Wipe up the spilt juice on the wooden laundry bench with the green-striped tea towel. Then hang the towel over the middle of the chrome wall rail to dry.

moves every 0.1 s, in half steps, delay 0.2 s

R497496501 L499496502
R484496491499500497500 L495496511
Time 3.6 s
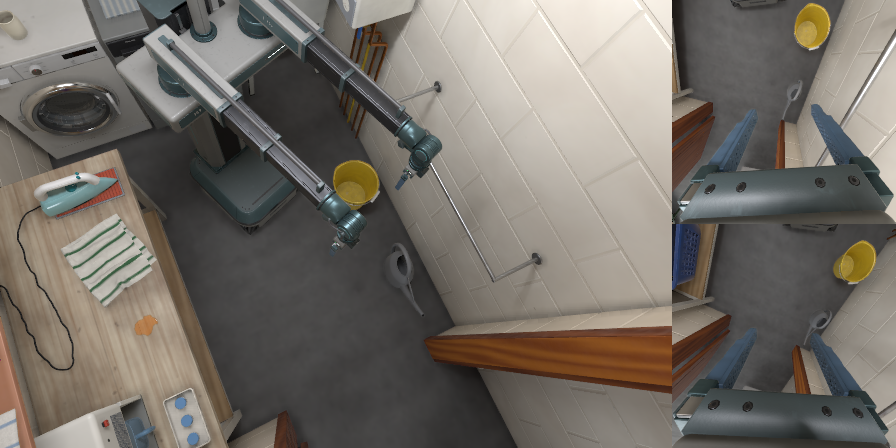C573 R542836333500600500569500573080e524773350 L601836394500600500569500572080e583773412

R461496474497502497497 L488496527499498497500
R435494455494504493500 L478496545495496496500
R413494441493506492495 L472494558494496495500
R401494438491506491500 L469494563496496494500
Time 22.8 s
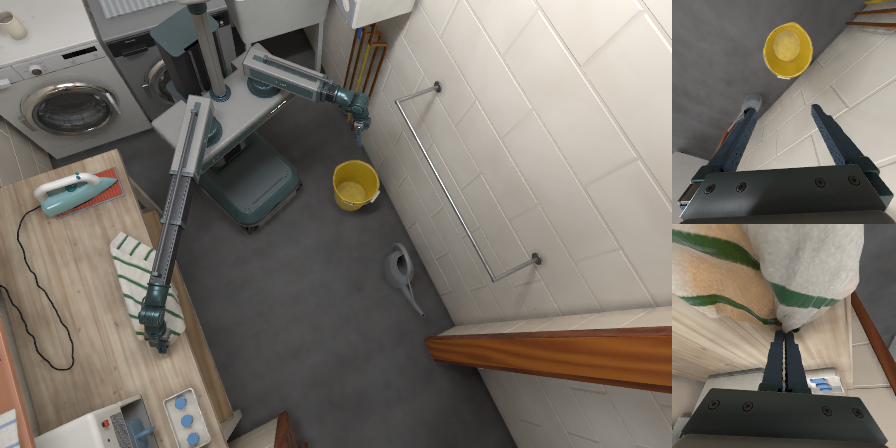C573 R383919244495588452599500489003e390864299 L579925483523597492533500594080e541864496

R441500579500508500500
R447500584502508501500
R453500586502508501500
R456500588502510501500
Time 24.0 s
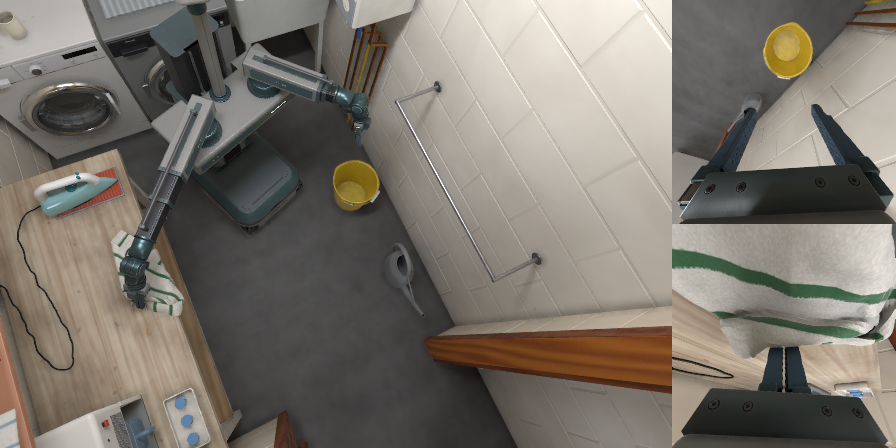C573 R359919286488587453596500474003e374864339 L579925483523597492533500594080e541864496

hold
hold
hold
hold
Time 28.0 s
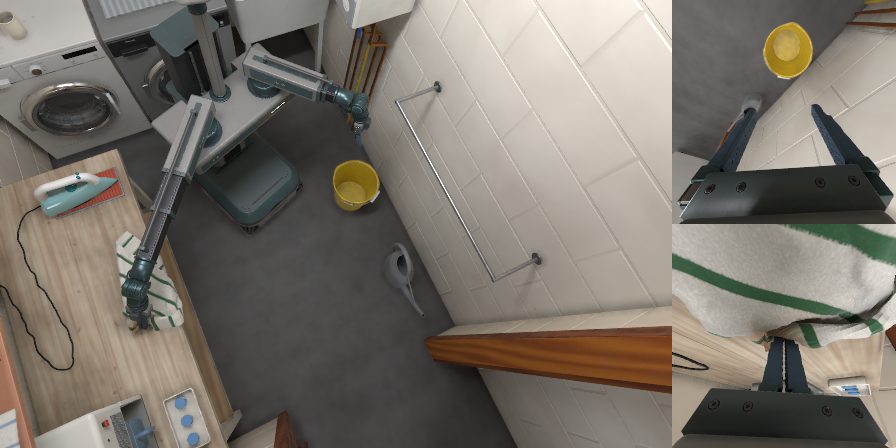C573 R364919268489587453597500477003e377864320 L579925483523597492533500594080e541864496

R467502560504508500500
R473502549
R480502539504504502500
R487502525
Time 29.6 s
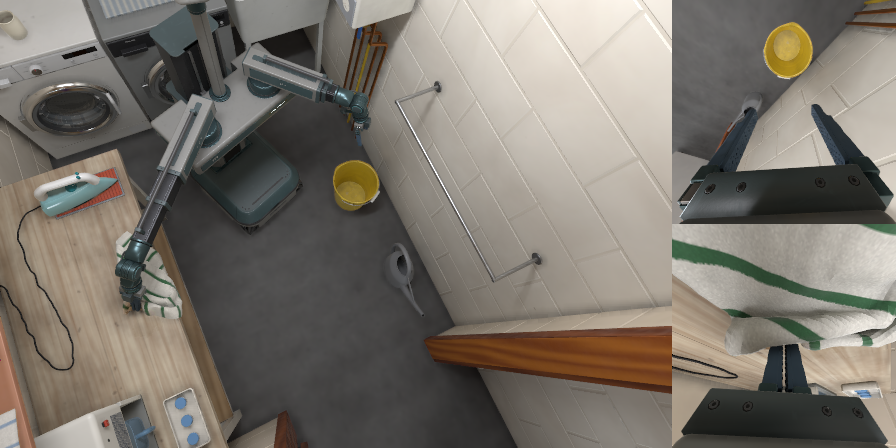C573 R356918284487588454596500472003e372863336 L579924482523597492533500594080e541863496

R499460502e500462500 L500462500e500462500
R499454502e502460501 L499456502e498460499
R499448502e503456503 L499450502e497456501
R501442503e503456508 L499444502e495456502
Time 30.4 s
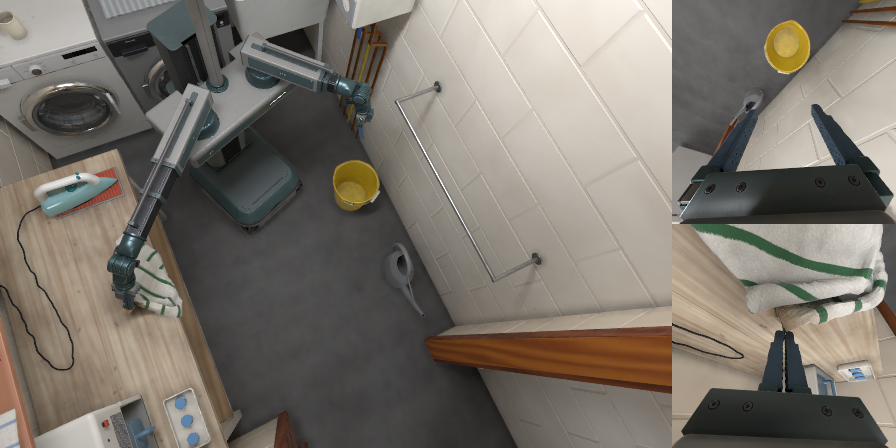C573 R356900284486587453596500472003e372847337 L579906482524597491533500594080e541847497

R499444502e502458501 L499444502e497458501
R499446502e500458500 L499444502e500458500
R499446502e500456500 L499444502e500456500
R501446503e502458501 L499444502e500458500
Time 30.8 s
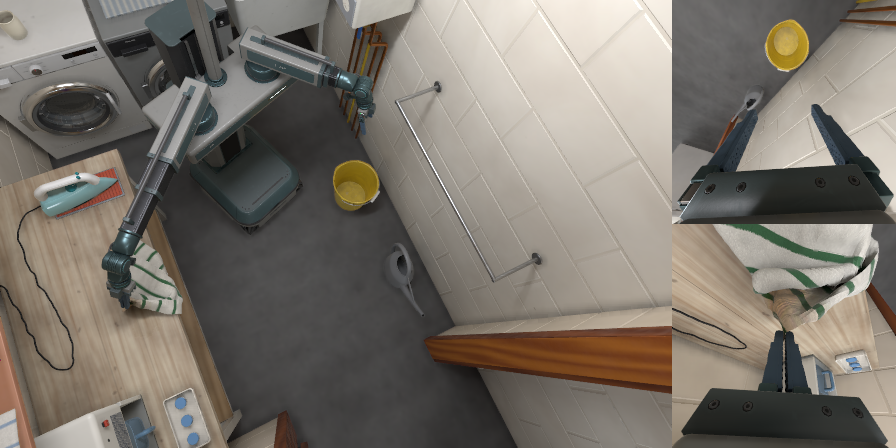C573 R356890284486587453596500472003e372837337 L579896482524597491533500594080e540837497

R502446501e502458501 L499444502e500458500
R500446500e502458501 L499444502e500458500
R499444502e501456503 L502444501e500456500
R499444502e501456503 L502442501e500456500
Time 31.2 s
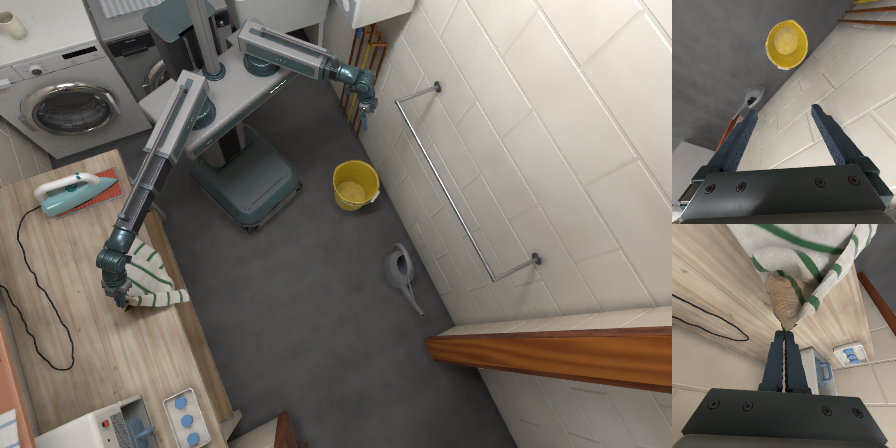C573 R356880284486587453596500472003e372827337 L579886482524597491533500594080e540827497

R501444503e501458503 L499442502e497458501
R499446502e500458500 L499444502e500458500
R499446502e500456500 L499444502e500456500
R499446502e500456500 L499444502e500456500
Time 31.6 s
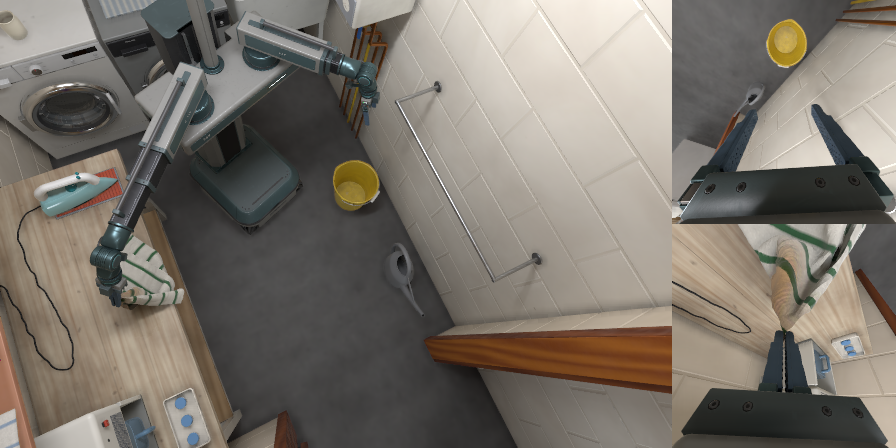C573 R356870284486587453596500472003e372817337 L579876482524597491533500594080e540817497

R501446503e502456501 L499444502e500456500
R501446503e502456501 L501444503e500456500
R499446502e502456501 L501444503e500456500
R499444502e501458503 L499442502e497458501
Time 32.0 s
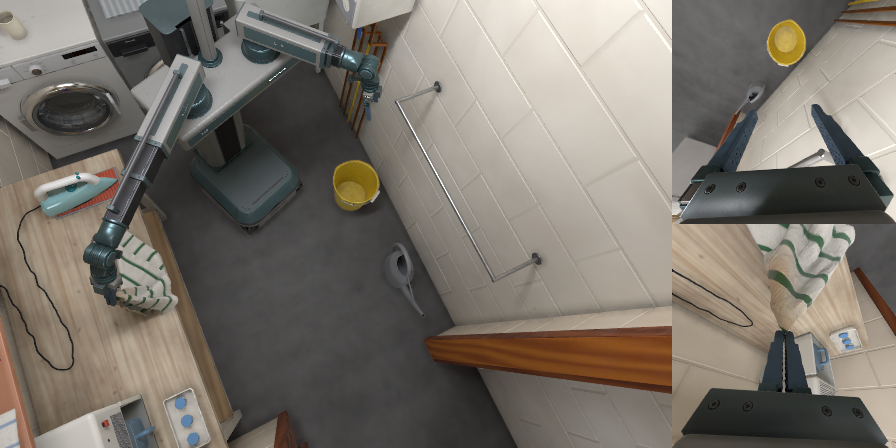C573 R356860284486587453596500472003e372807337 L579866482524597491533500594080e540807497

R499446502e502456501 L499444502e498456499
R499444502e502456501 L499444502e500456500
R499444502e502456501 L501444503e500456500
R501446503e502456501 L501444503e500456500
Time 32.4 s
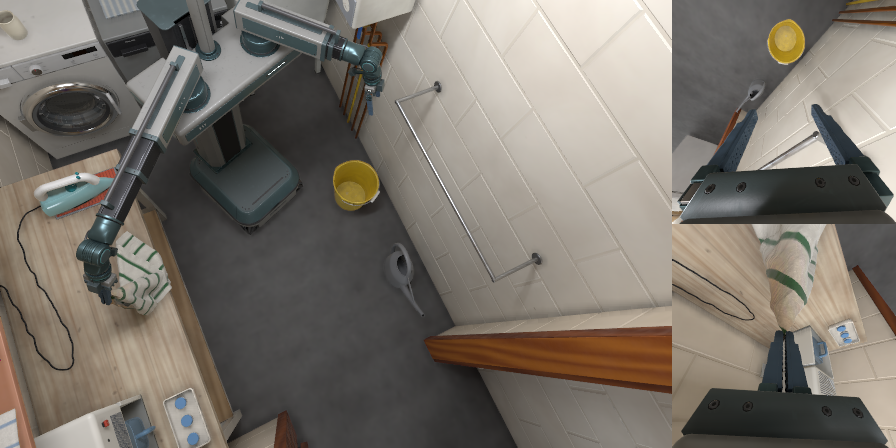C573 R356850284486587453596500472003e372797337 L579856482524597491533500594080e540797497

R501446503e502456501 L499444502e500456500
R499446502e502458501 L499444502e498458499
R499446502e500458500 L499444502e500458500
R499446502e500458500 L501444503e500458500
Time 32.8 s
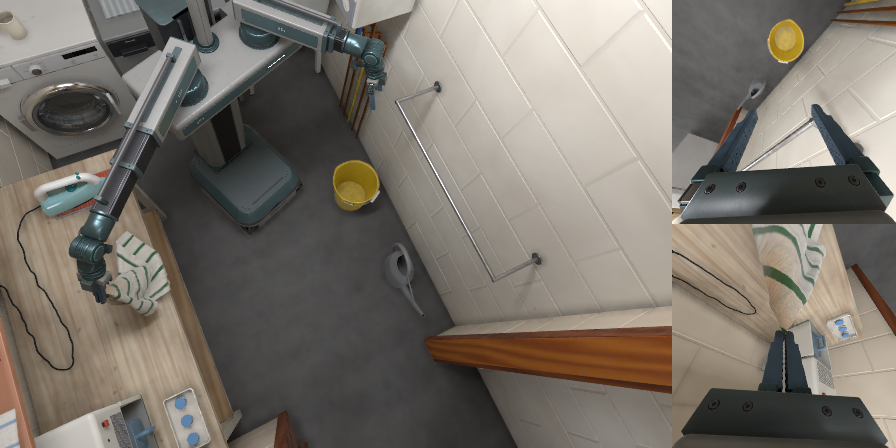C573 R356840284486587453596500472003e372787337 L579846482524597491533500594080e540787497

R501448503e501456498 L501448503e503456499
R501454503e500458496 L499452502e505458498
R499462502e499462493 L499462502e505462498
R499472502e500472496 L502472501e503472499
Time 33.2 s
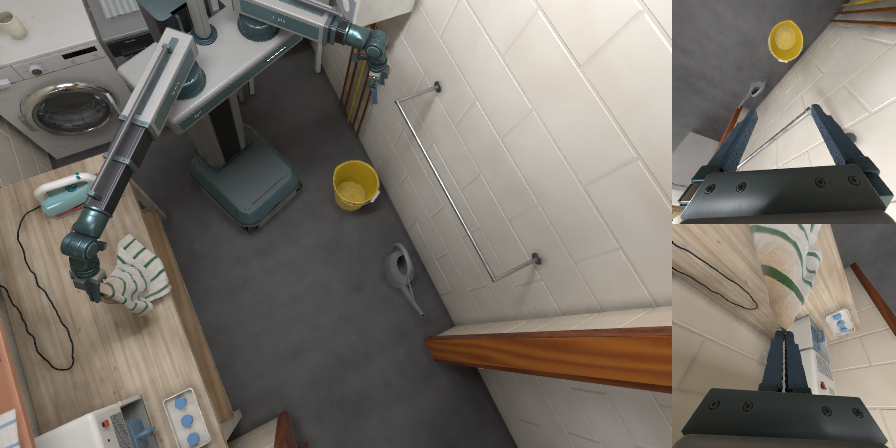C573 R356831284486587454596500472003e372777337 L579836482524597491533500594080e541777497

R499482502e501484498 L502482501e503484499
R499488502e501492498 L499490502e500492500
hold
hold
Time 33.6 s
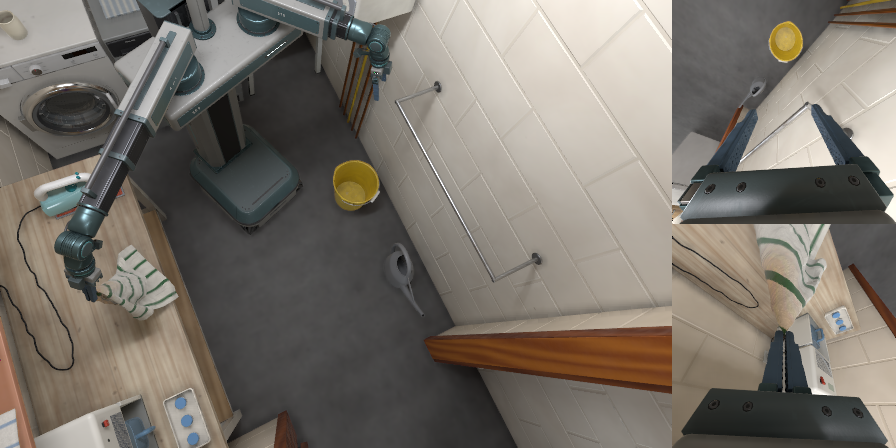C573 R356826284486588455596500472003e371770336 L579831482523597492533500594080e541770496

hold
hold
hold
hold
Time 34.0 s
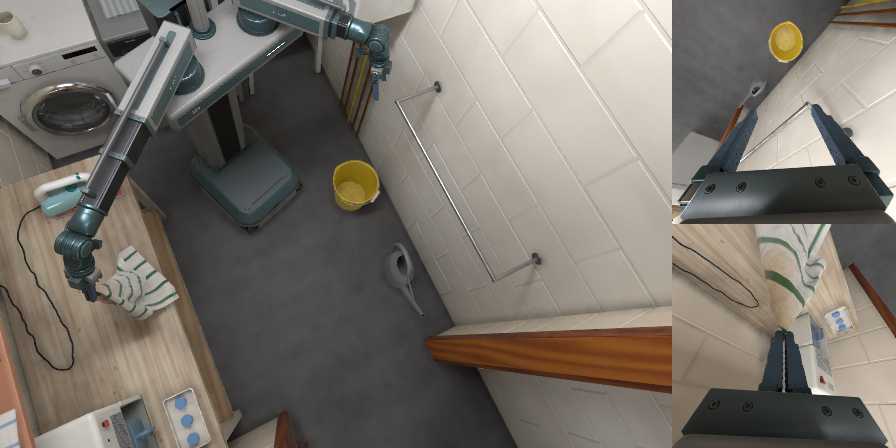C573 R356825284486588454596500472003e371770336 L579831482523597492533500594080e541770496

hold
hold
hold
hold
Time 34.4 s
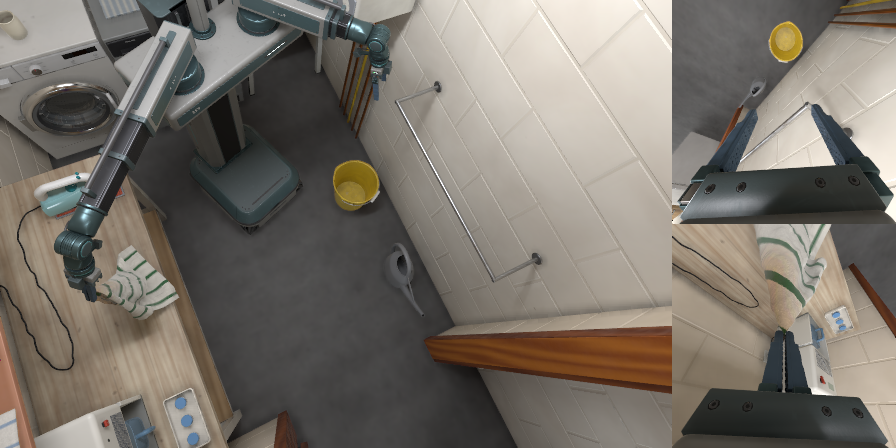C573 R356825284486588454596500472003e371770336 L579831482523597492533500594080e541770496

hold
hold
hold
R538494499497494501500
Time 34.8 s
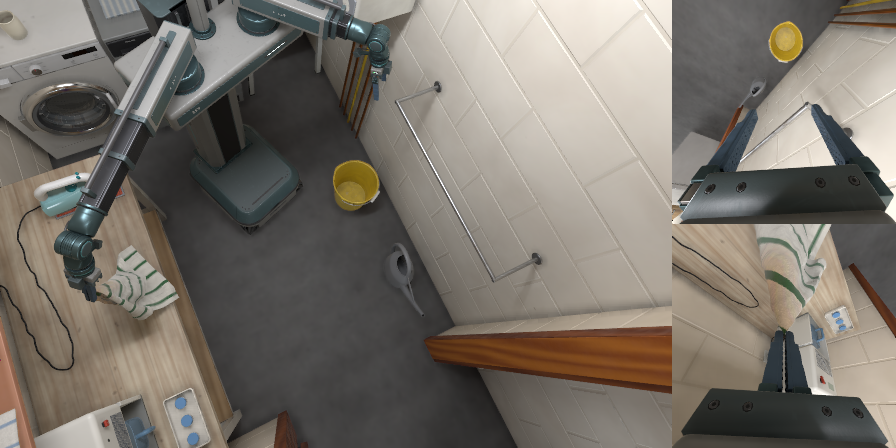C573 R356825284486588454596500472003e371770336 L579831482523597492533500594080e541770496

R576490497495488502500
R610486499490484502500
R632482504488480501500
R640480510487478501500
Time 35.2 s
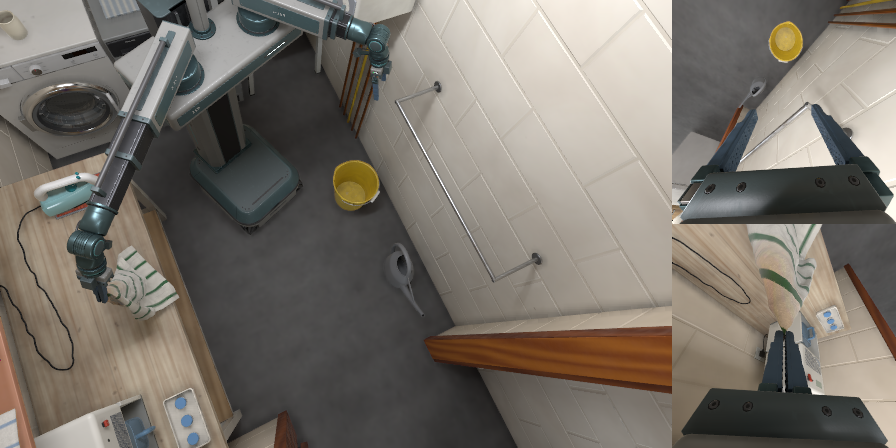C573 R367824283488586451597500477003e378770337 L579831482523597492533500594080e541770496

R640480515487476501500
R640480521487476501500
R639478527487476501500
R638478535486476498500
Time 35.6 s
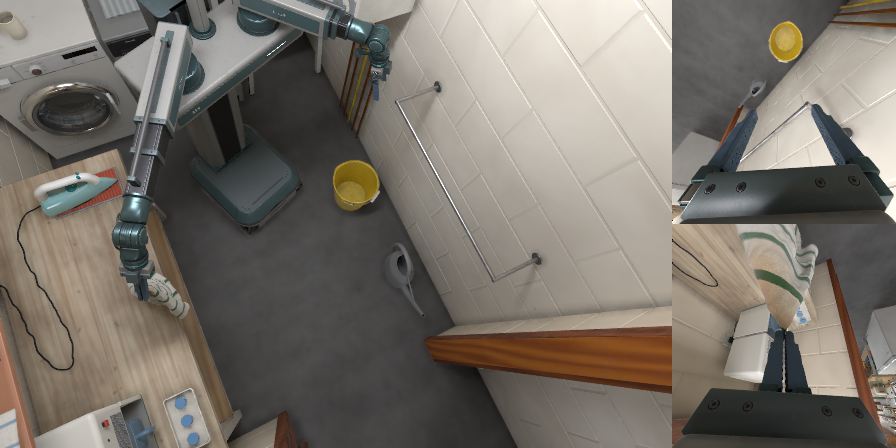C573 R398821284496581442600500494003e399770345 L579831482523597492533500594080e541770496

R635478541486476498500
R634476547486476498500
R634474549486476496500
R631472550485476495500
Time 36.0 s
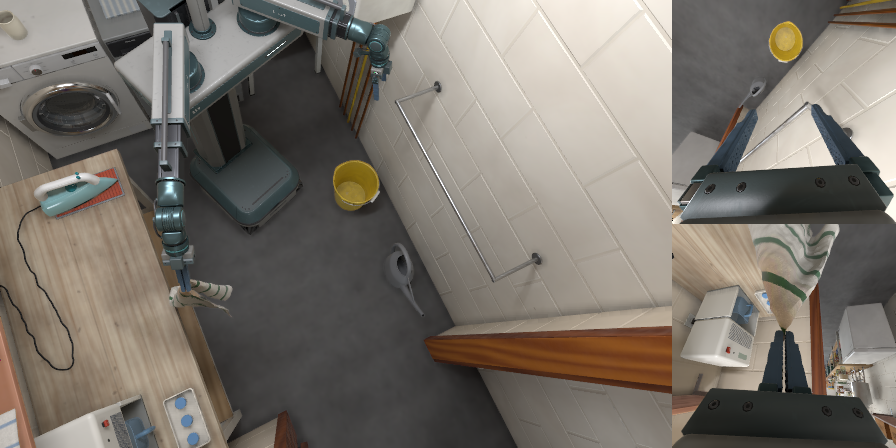C573 R428817292507574433599501512003e418770357 L579831482523597492533500594080e541770496

R631468550483474494500
R632464548482474492500
R633462546480474491500
R633458546480476491500
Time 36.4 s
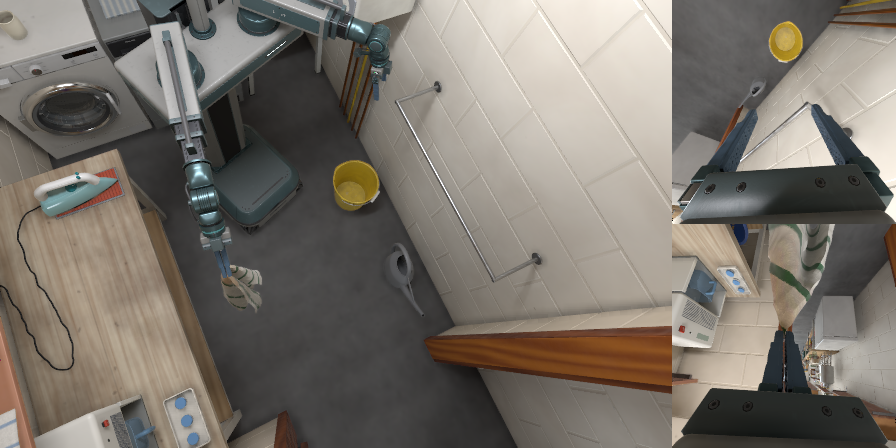C573 R458811302522565427595501530003e435770370 L579831482523597492533500594080e541770496

R633454546479476488500
R631450546477476488500
R629446545478476486500
R628442547477476483500
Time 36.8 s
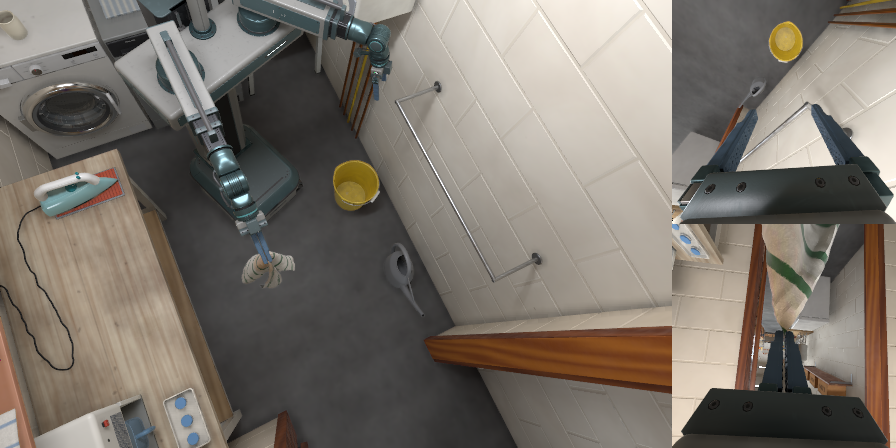C573 R488802312540551424588500547003e449770380 L579831482523597492533500594080e541770496

R628440547477476483500
R626438548478478481500
R625434549478478481500
R623432553477478479500
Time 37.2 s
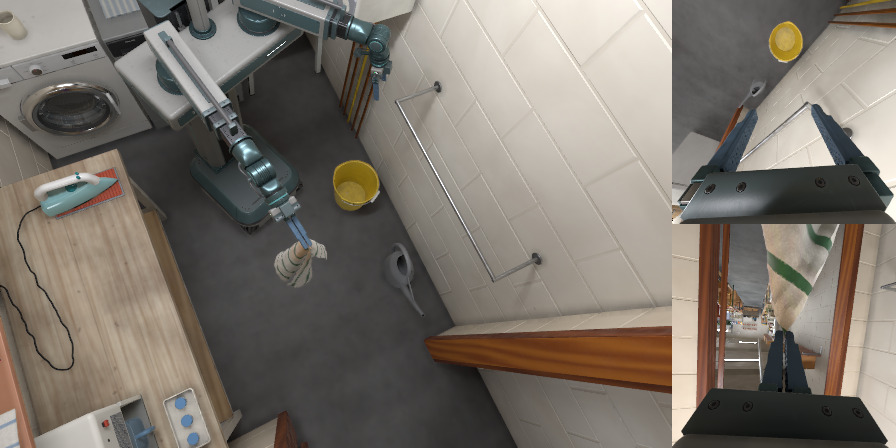C573 R516791321558532425579500561003e463770387 L579831482523597492533500594080e541770496

R620430556478480477500
R618428560478480477500
R617426561478480475500
R615426567481482474500
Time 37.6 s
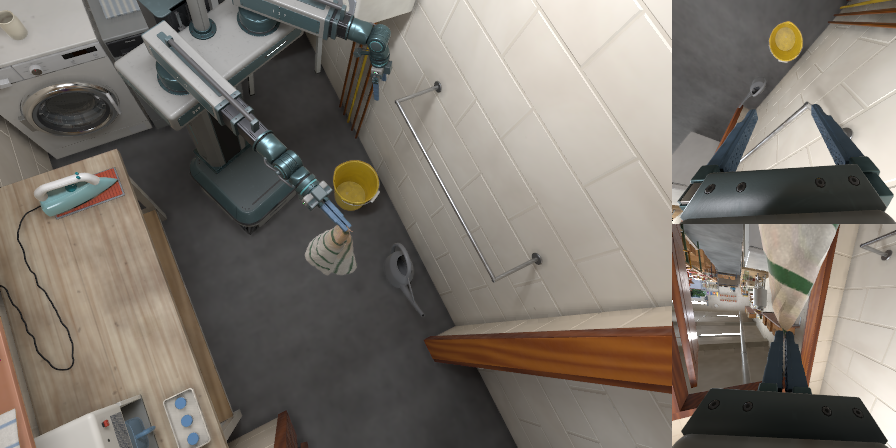C573 R544777332572510431569500573003e478770392 L579831482523597492533500594080e541770496

R612426572481482474500
R609426580481482474500
R605428584481480474500
R599430586484480473500
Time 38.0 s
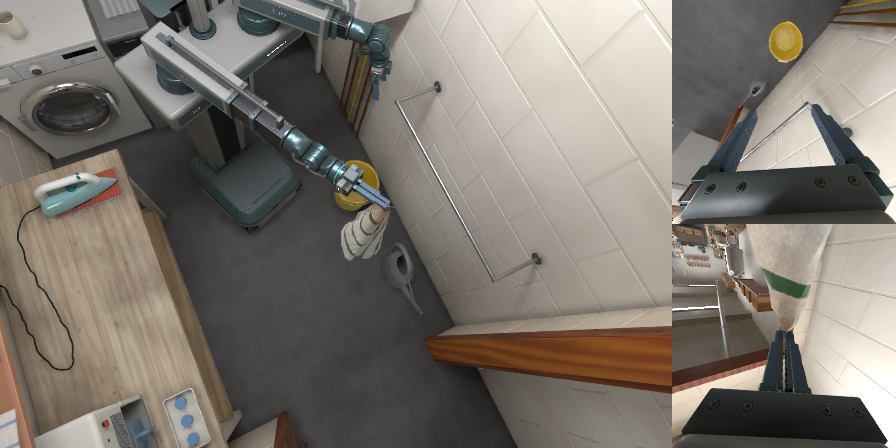C573 R569761346580486442558500581003e496770396 L579831482523597492533500594080e541770496

R596432589485482474500
R594436593485482474500
R593438595487482475500
R591442596487482475500
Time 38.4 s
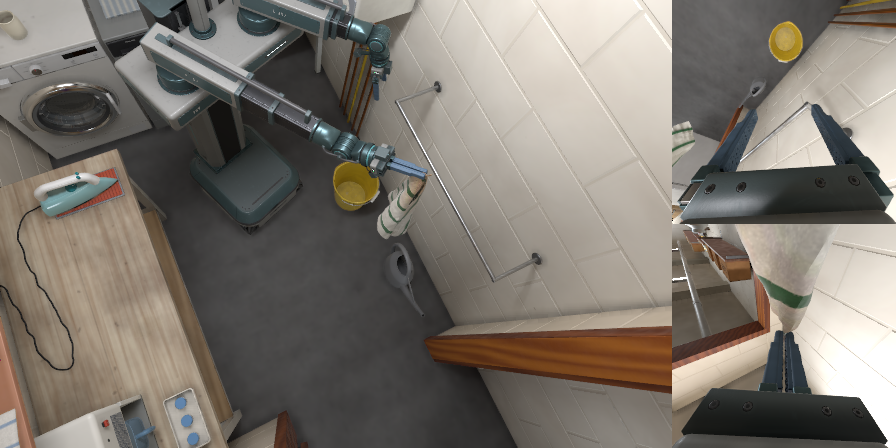C573 R592747365582463457547500589003e516770403 L579831482523597492533500594080e541770496

R591446596489482475500
R593450595491484476500
R599456593492484479500
R605464584495486482500
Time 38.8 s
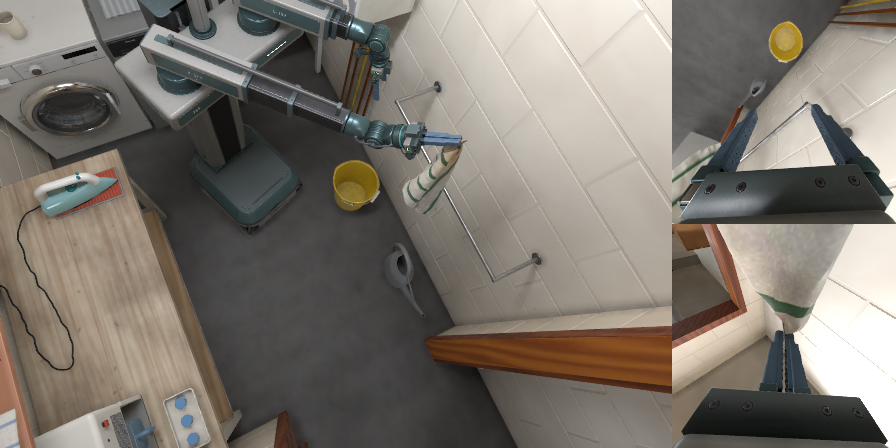C573 R614736386578445471534500594003e538770411 L579831482523597492533500594080e541770496

R611472574497486488500
R616480568498488490500
R617482561497490492500
R608484557499490493500
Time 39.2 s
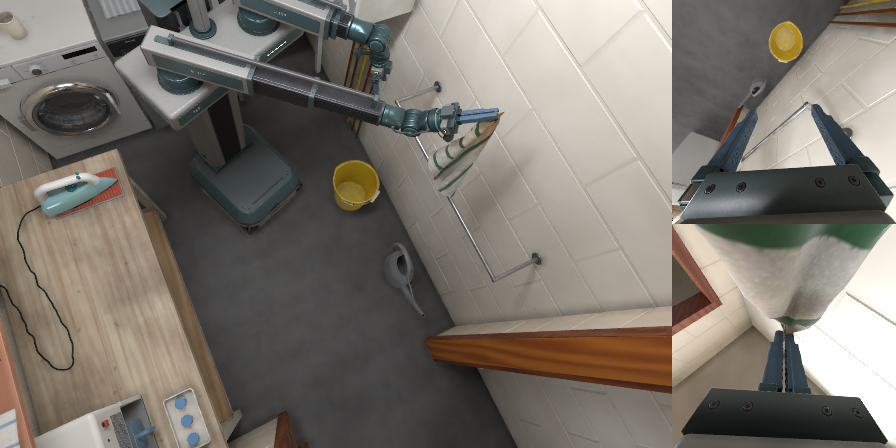C573 R639730403574435481524500597003e565770420 L579831483523597492533500594080e541770496

R593488553498490495500
R566488543
R544490529499496497500
R519492515
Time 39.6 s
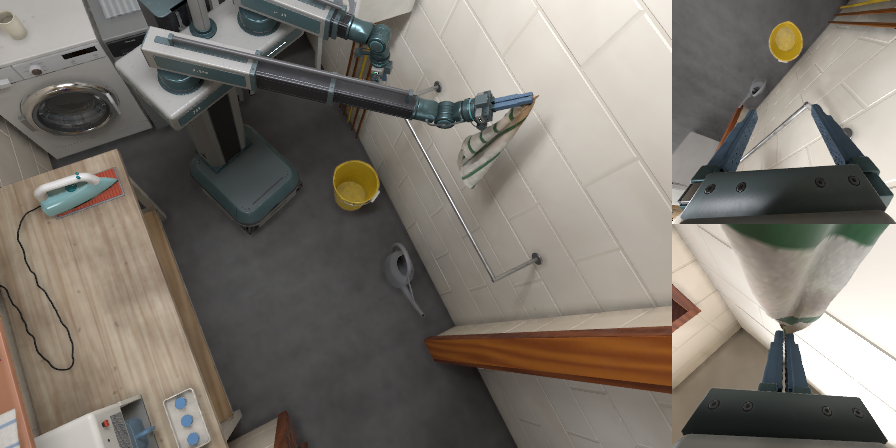C573 R662728415572431487518500598003e590770427 L579831483523597492533500594080e541770496

R503494503
hold
hold
R496496500
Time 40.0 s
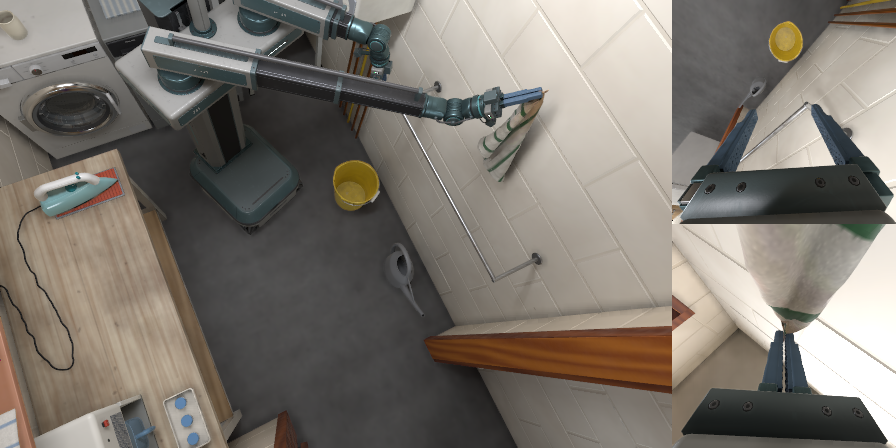C573 R667727418571431488517500599003e598770430 L579831483523597492533500594080e541770496

hold
hold
hold
hold
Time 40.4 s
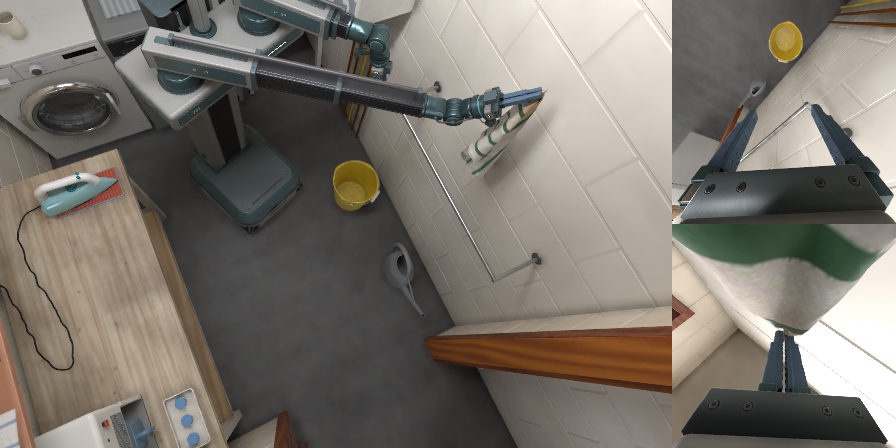C573 R667727418571431488517500599003e598770430 L579831483523597492533500594080e541770496

hold
hold
hold
hold
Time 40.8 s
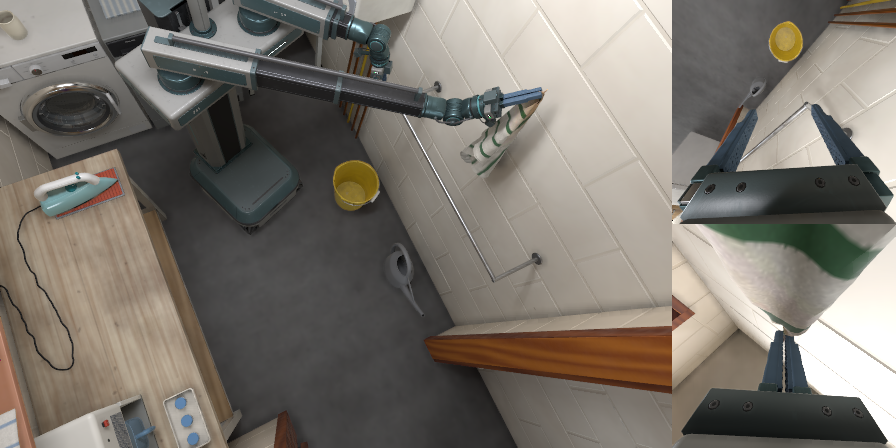C573 R667727418571431488517500599003e598770430 L579831483523597492533500594080e541770496

hold
hold
hold
hold
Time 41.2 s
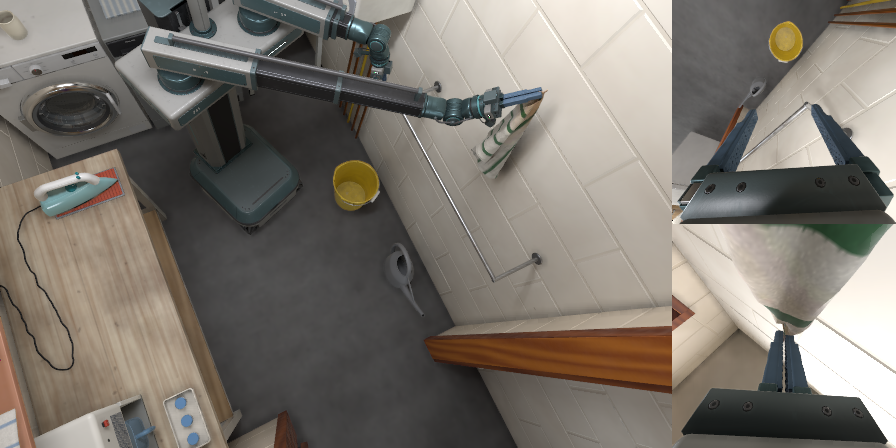C573 R667727418571431488517500599003e598770430 L579831483523597492533500594080e541770496

hold
hold
hold
hold
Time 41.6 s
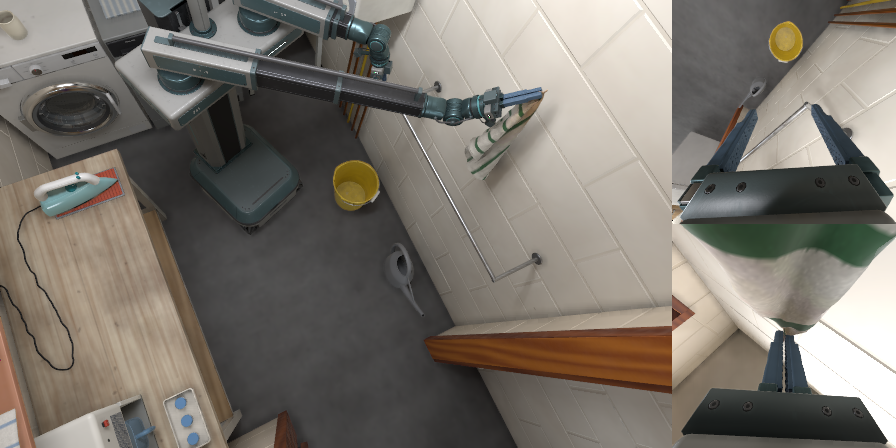C573 R667727418571431488517500599003e598770430 L579831483523597492533500594080e541770496

hold
hold
hold
hold
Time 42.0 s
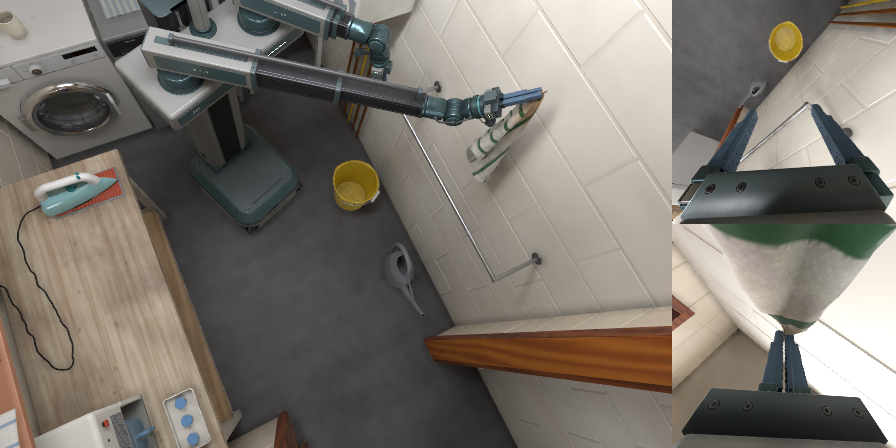C573 R667727418571431488517500599003e598770430 L579831483523597492533500594080e541770496

hold
hold
hold
hold
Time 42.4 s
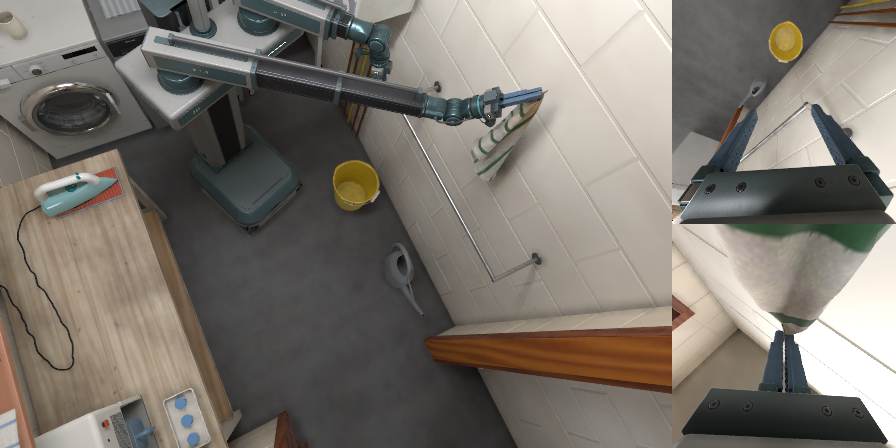C573 R667727418571431488517500599003e598770430 L579831483523597492533500594080e541770496

hold
hold
hold
hold
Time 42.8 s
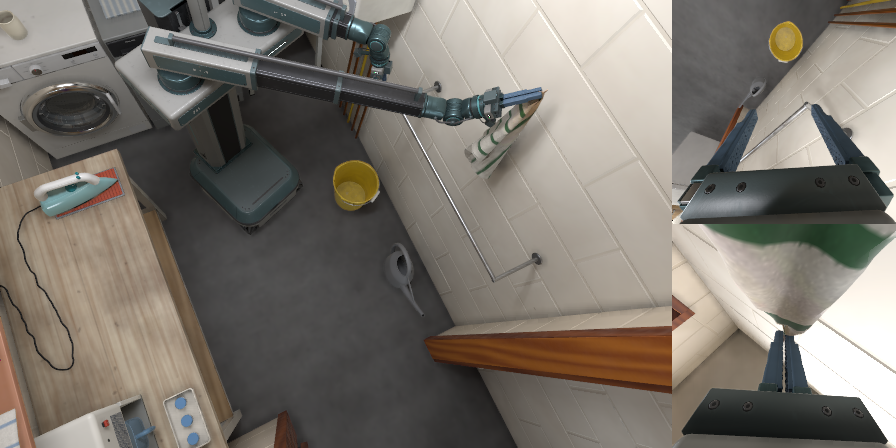C573 R667727418571431488517500599003e598770430 L579831483523597492533500594080e541770496

hold
hold
hold
hold
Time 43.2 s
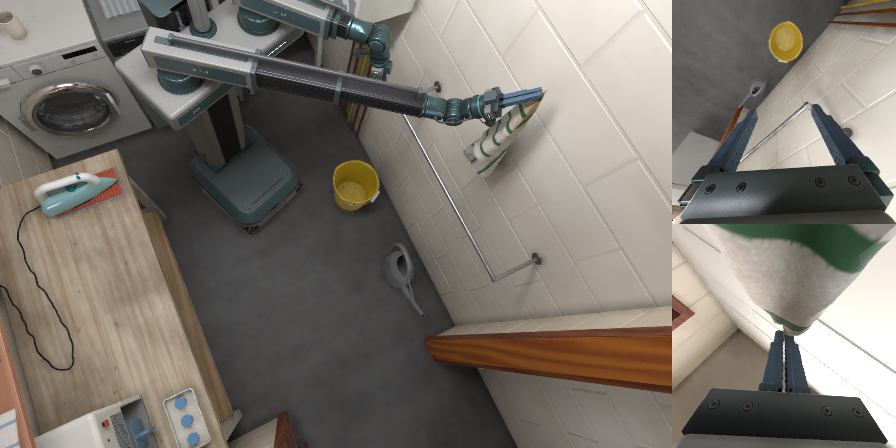C573 R667727418571431488517500599003e598770430 L579831483523597492533500594080e541770496

hold
hold
hold
hold
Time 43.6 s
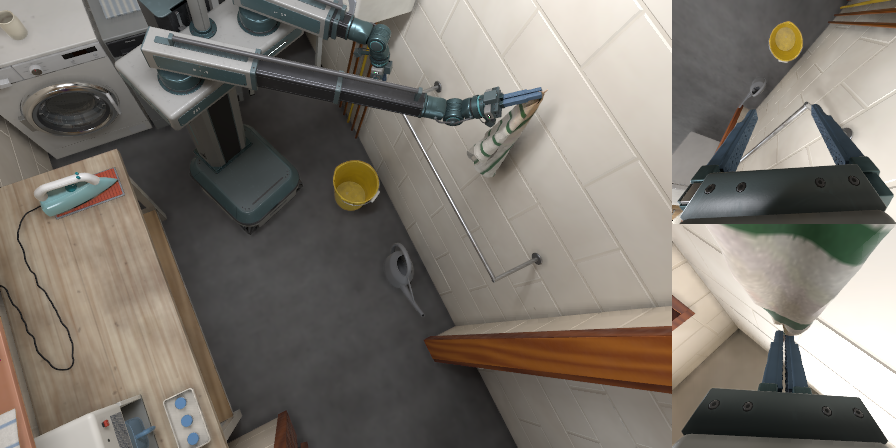C573 R667727418571431488517500599003e598770430 L579831483523597492533500594080e541770496

hold
hold
hold
hold
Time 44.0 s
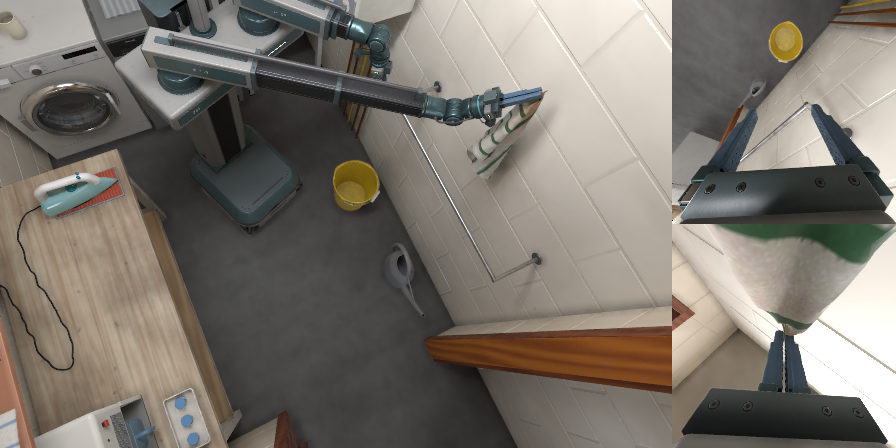C573 R667727418571431488517500599003e598770430 L579831483523597492533500594080e541770496

hold
hold
hold
hold
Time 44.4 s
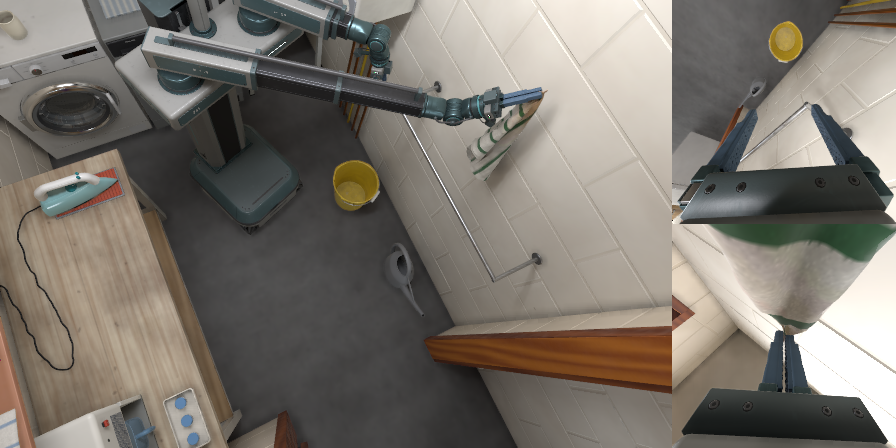C573 R667727418571431488517500599003e598770430 L579831483523597492533500594080e541770496

hold
hold
hold
hold
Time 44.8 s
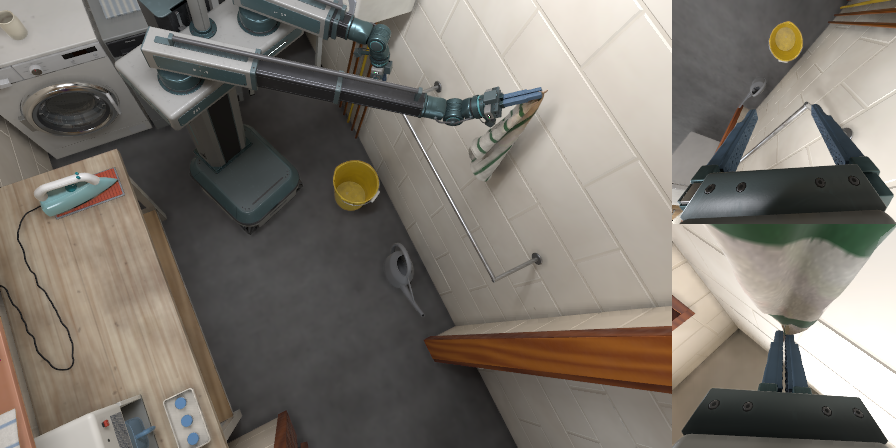C573 R667727418571431488517500599003e598770430 L579831483523597492533500594080e541770496

hold
hold
hold
hold
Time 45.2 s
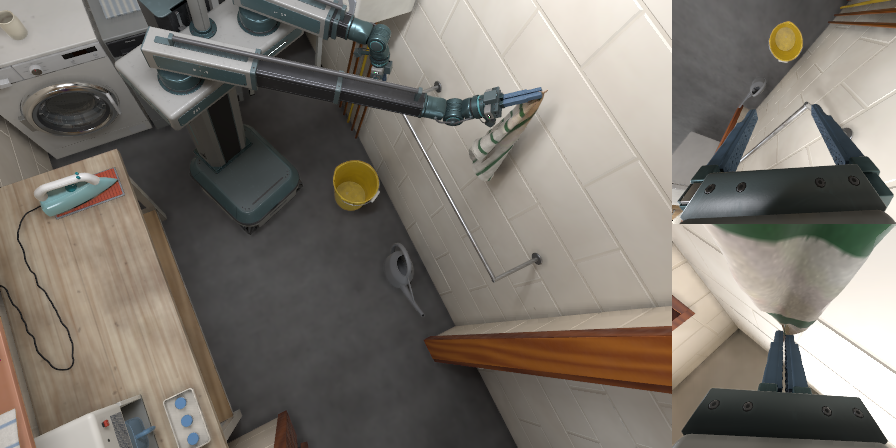C573 R667727418571431488517500599003e598770430 L579831483523597492533500594080e541770496

hold
hold
hold
hold
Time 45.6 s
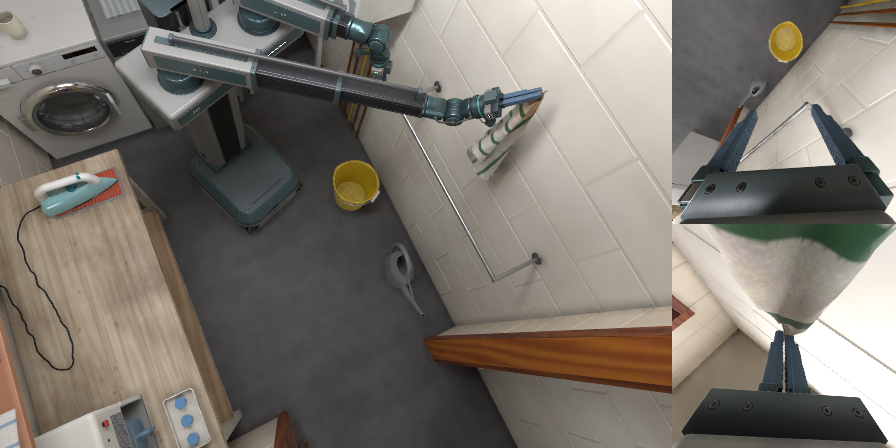C573 R667727418571431488517500599003e598770430 L579831483523597492533500594080e541770496

hold
hold
hold
hold
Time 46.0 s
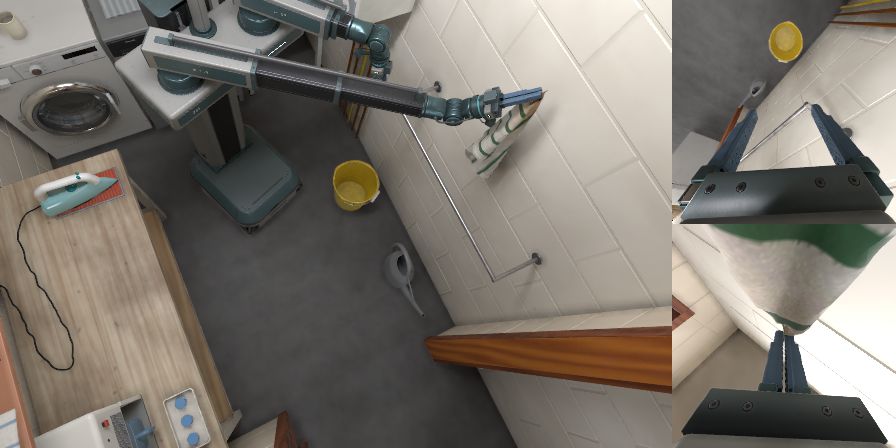C573 R667727418571431488517500599003e598770430 L579831483523597492533500594080e541770496

hold
hold
hold
hold
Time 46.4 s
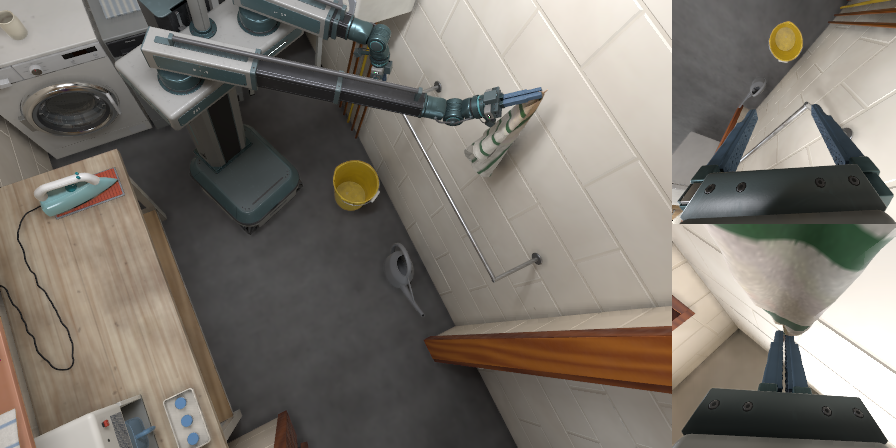C573 R667727418571431488517500599003e598770430 L579831483523597492533500594080e541770496

R506508496501500507500
R519524491503500517500
R529540489504500526500
R533552486505500533500
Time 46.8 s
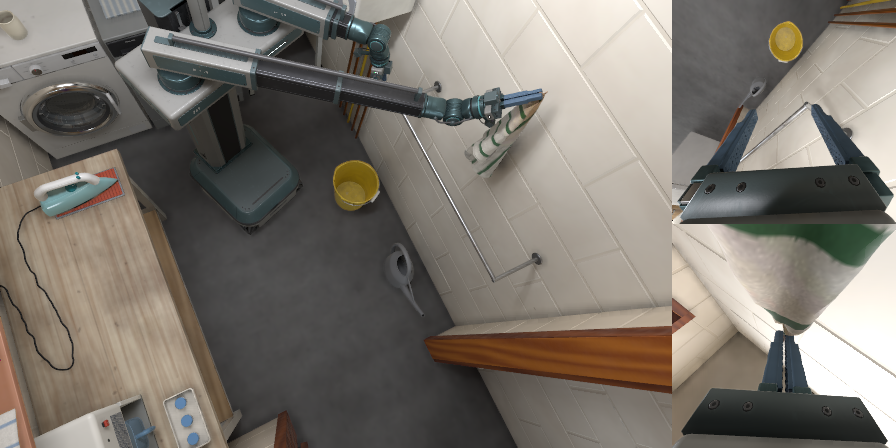C573 R669729417574434488517500599003e597770430 L579831483523597492533500594080e541770496

R531558485507500534500
R527562488506500536500
R523564488504502535500
R518566488504502535500
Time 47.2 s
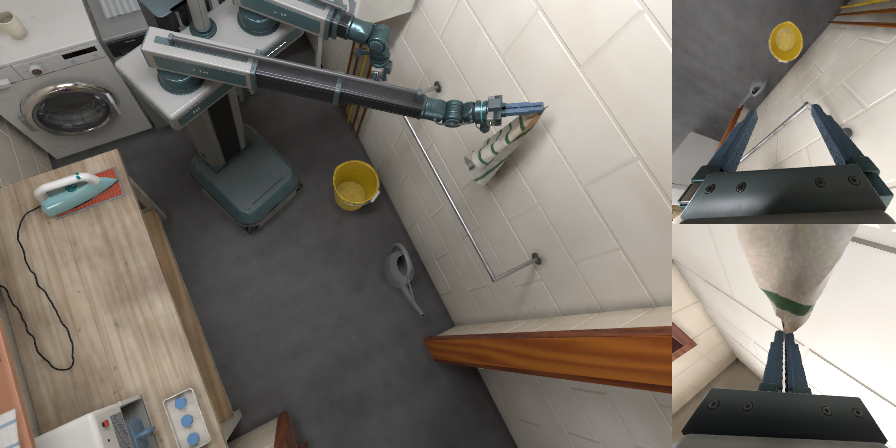C573 R676742414587454485517500599003e597770428 L579831483523597492533500594080e541770496

R514568489506500536500
R509570489507500534500
R505572489506502536500
R500572491506502536500
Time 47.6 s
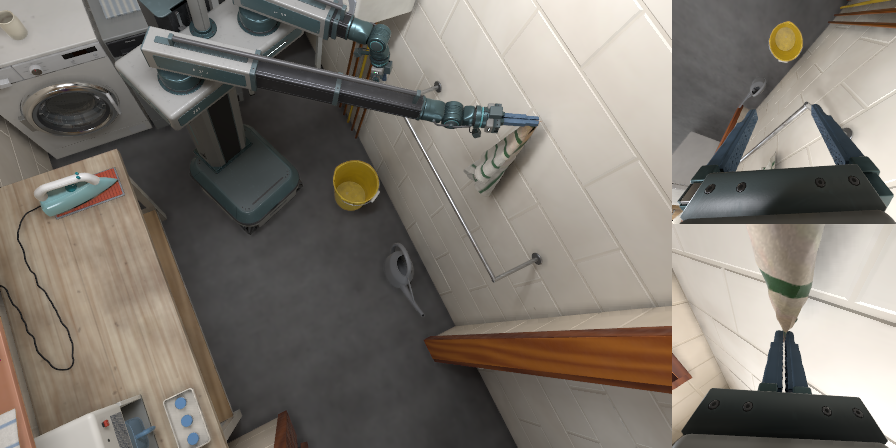C573 R681757412596478483517500598003e596770427 L579831483523597492533500594080e541770496

R495572491507500534500
R491572491507500534500
R484572491506500536500
R480572491506502536500
